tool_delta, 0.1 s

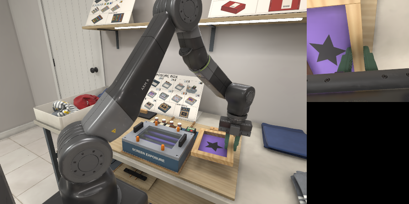R 318 402 567, 0 100 0, 91 0 -42, 21. Base. Camera 1286, 0 34 94, 100 0 0

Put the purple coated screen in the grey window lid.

R501480459500500489490 B500500500
